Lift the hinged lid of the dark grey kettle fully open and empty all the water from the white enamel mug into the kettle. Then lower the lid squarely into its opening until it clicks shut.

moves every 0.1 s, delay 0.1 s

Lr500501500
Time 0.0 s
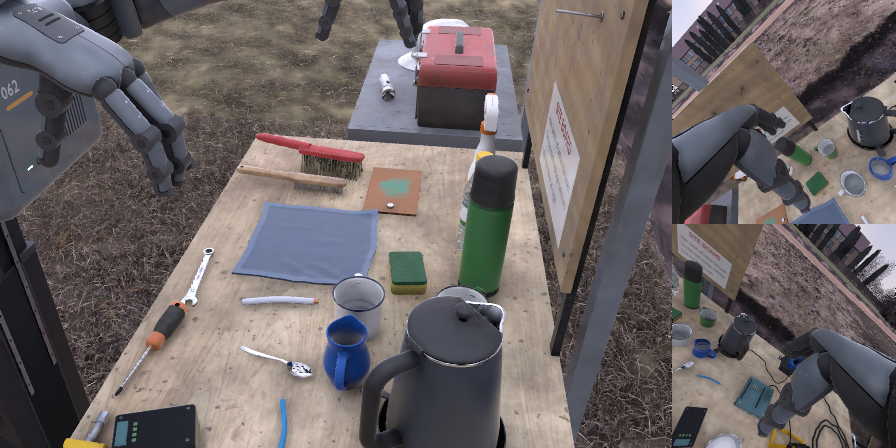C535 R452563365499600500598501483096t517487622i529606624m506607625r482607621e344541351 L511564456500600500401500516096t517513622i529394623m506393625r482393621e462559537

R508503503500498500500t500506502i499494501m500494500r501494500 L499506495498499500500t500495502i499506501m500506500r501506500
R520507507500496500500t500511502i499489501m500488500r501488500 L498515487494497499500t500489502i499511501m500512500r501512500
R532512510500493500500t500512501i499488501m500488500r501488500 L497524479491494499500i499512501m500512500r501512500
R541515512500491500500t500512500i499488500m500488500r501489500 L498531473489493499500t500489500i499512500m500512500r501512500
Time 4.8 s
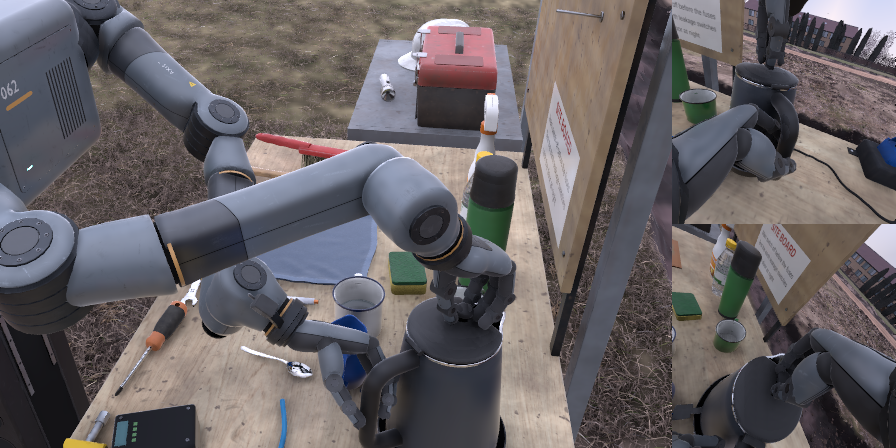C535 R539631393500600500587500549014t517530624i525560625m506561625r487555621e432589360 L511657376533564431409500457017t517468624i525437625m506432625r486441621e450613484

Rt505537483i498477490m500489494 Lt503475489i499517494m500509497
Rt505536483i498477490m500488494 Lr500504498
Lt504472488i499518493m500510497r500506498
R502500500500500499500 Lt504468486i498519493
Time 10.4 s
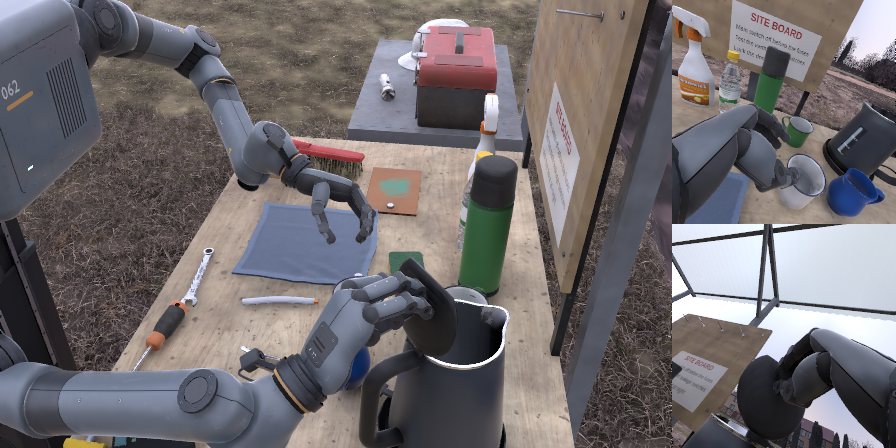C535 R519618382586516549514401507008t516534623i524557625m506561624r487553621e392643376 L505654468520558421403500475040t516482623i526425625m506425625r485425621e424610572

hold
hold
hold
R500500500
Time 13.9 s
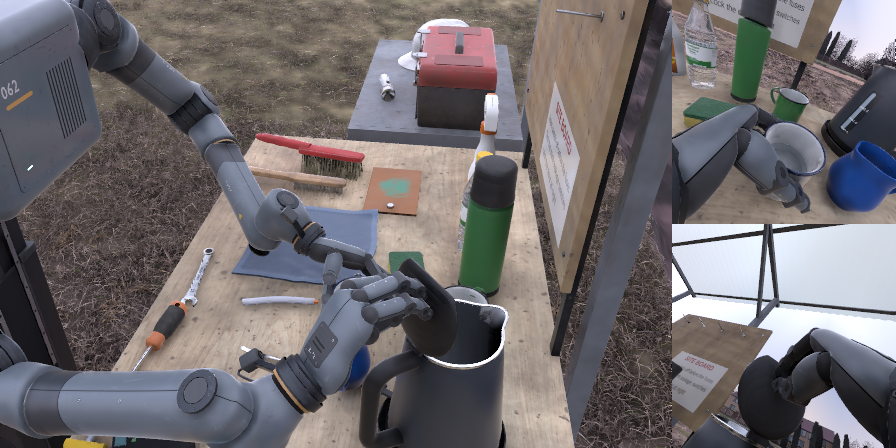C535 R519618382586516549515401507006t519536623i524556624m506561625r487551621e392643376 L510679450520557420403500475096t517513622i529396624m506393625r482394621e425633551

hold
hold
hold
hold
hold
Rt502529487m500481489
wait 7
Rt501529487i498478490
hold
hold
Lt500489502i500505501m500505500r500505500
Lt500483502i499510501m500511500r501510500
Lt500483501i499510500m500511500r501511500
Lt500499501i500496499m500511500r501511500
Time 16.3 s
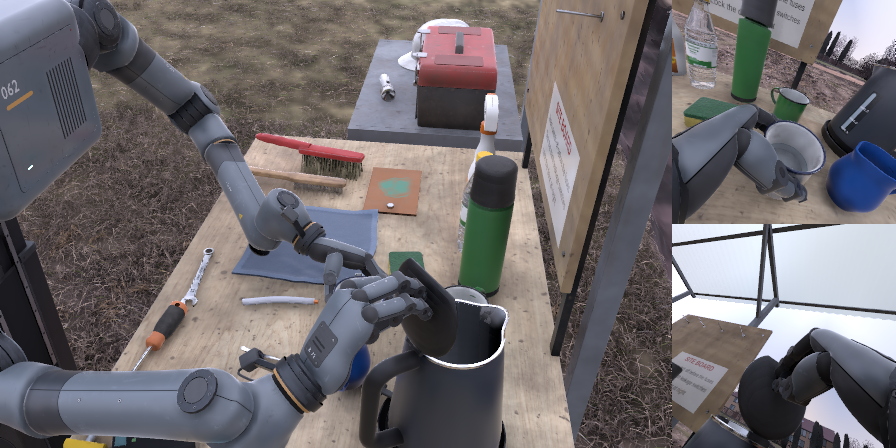C535 R519618382586516549515401507006t519536623i524555625m506561625r487551621e392643376 L510679450520557420403500475083t517503624i529399625m506408625r484411621e425633551

L500496499t503456494i498523499m500510499
L501487500i499519500m500511499r500507500
L502476499m500513499
L503466498t506461495e516480511
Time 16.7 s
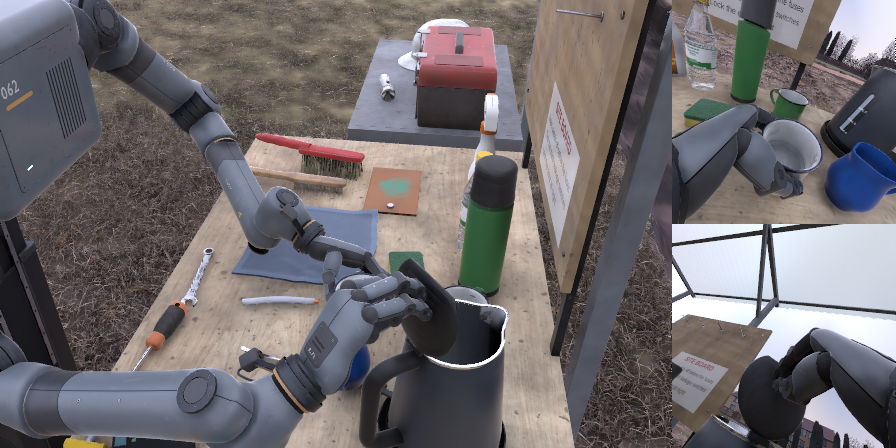C535 R519618382586516549515401507006t518536623i524555625m506561625r487550621e392643376 L510677450520557421403500475074t515496624i528407625m506405624r483407621e425632552

L505460495t506461494r501509500e521476510
Rt499529488m500479488 L511456490500501500500e525475505
L514455487e527476500
L516454486e527475497
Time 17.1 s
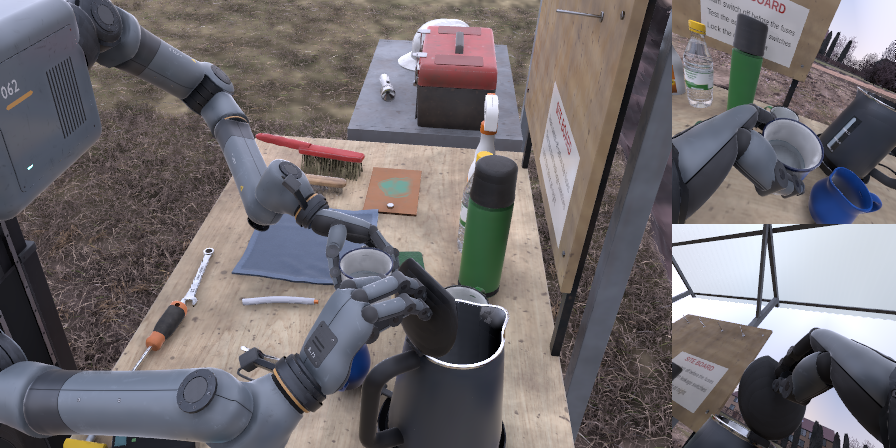C535 R519618382586516549515401507006t518536623i524555625m506561625r487550621e392643376 L512661448520557420403500476074t517497624i528407625m506405624r483409621e434623555

L516454486501501500500e525475495
L516453486e524474494
L518455485500501499500e524475491
L521459482500502499500e524476487
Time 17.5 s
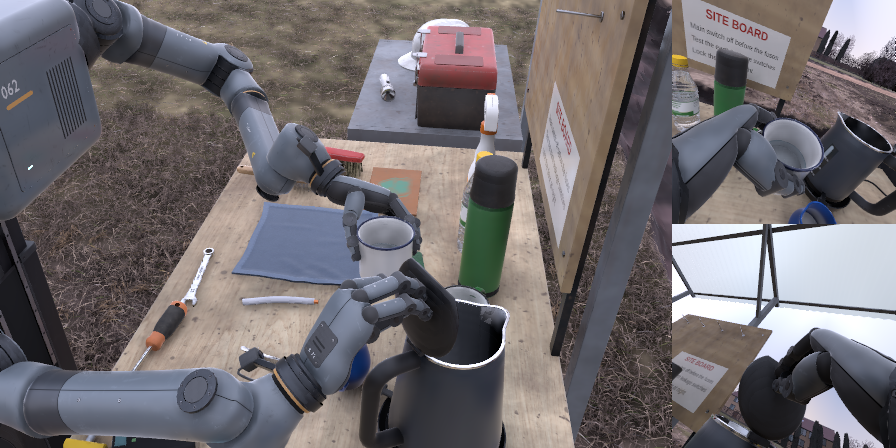C535 R519618382586516549515401507006t518536623i524555625m506561625r487550621e392643376 L520641442519558420403500477074t517497624i528406625m506405624r483409621e445612553

L526464479e524479480
Rt498528487m500479487 L530472474500501500500e524483472
L534481470500501500500e523487466
L536490468500501500500e520491461
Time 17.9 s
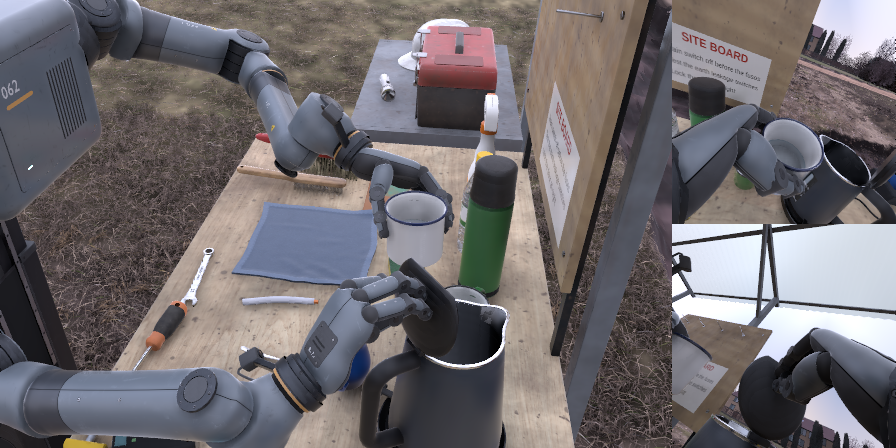C535 R519618382586516549515401507006t518536623i524555625m506561625r487550621e392643376 L530626433517557420402500479074t517497624i528406625m506405624r483409621e455603545

L538495468500501500500e518492457
L538497468e515492454
L538498468500501499500e513491450
L538498467t502460494m500512500r500507500e509487447
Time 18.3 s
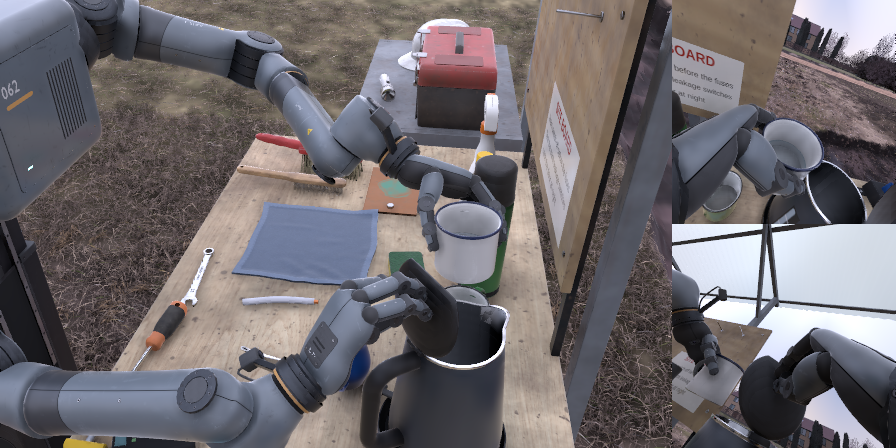C535 R519618382586516549515401507005t518536623i524555625m506561625r487550621e392643376 L548623417515557419402499481074t517497624i528406625m506405624r483409621e464598521

L533499471501500498500
L523497478503500495500
L512497486504500493500
L503497493505499491500
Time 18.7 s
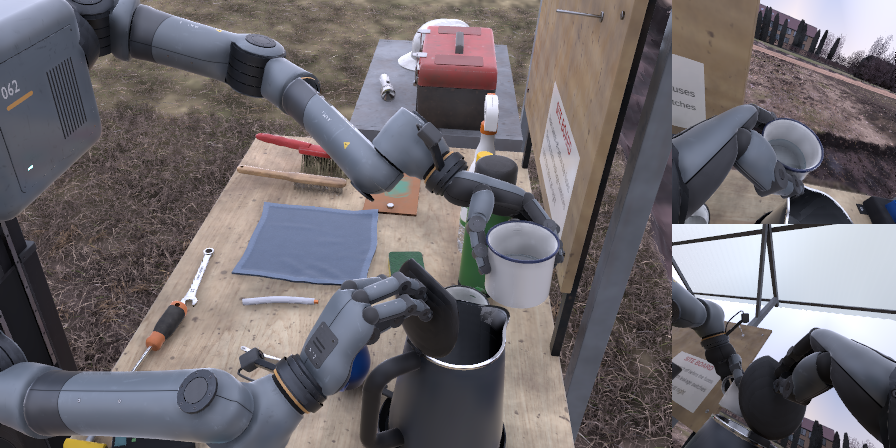C535 R519618382586516549515401506005t518536623i524555625m506561625r487550621e392643376 L560622407516558420402503483074t516496624i528407625m506405624r483408621e465594506

L498497498506499490500
L496498499505500491500
Ri498480490m500478486 L497498498503500494500
hold
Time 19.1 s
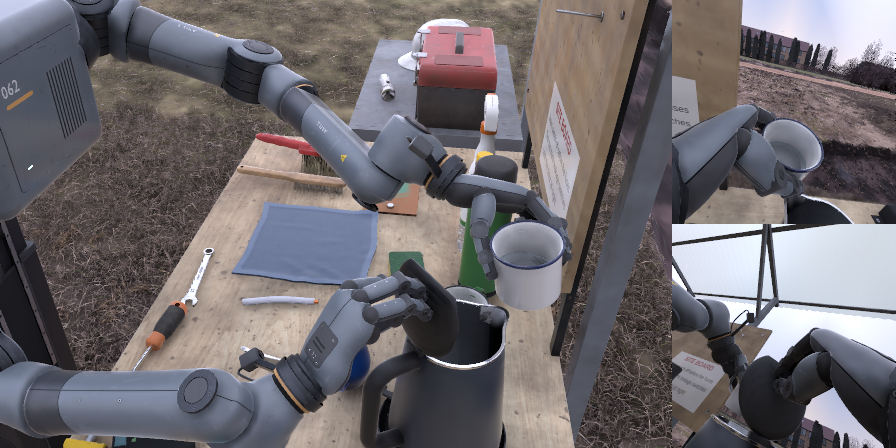C535 R519618382586516549515401507005t517536623i524555625m506561625r487550621e392643376 L560620405524562425403517483074t516496624i528407625m506405624r483408621e464596504

L499499499t505461494r501509501
hold
hold
L499498500503500495500
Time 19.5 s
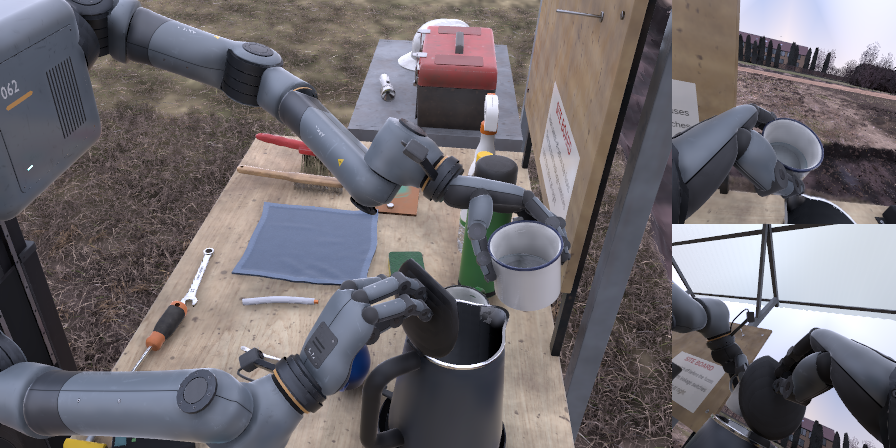C535 R519618382586516549515401507005t517536623i524554624m506561625r487550621e392643376 L560620405525562426403519483074t517497624i528407625m506405624r483409621e464597504

L497497498506500490500t503460494r500507500
L495496497507500487500
L495496497508500486500
L496497497509500485500e499504499
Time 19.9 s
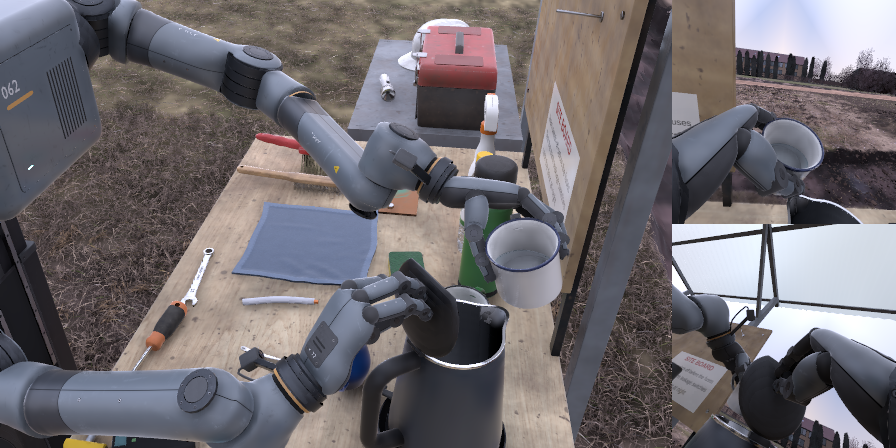C535 R519618382586516549515401507005t517536623i524554624m506561625r487550621e392643376 L559619404535564431407535485074t517497624i528407625m506405624r483409621e463599504

L497497497509500484500e499503499
L496498498509500484500t503457492i498522499m500513499r500505500
L496499498509500485500
L497500497508501486500
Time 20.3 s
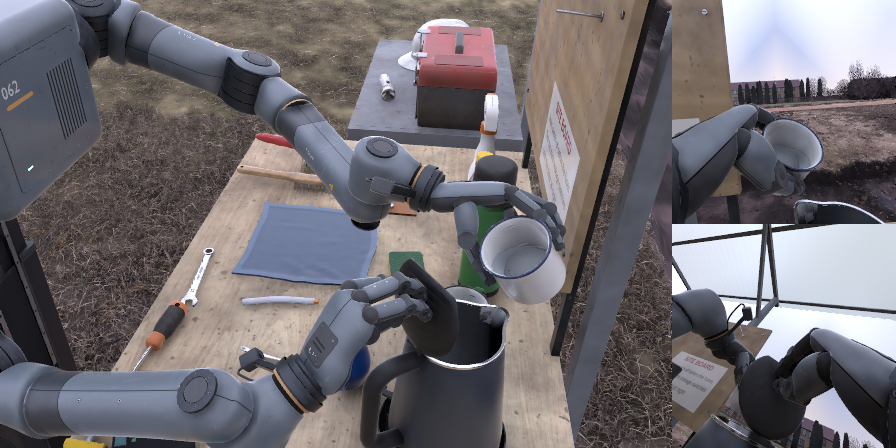C535 R519618382586516549515401507005t517536623i524554624m506561625r487550621e392643376 L558618404548563439417554491074t517497624i528407625m506405624r483409621e463601504

L497501497507501487500
L496500498507500488500
L497500499507500489500t503456492i498523500m500514499
L497500498506500489500
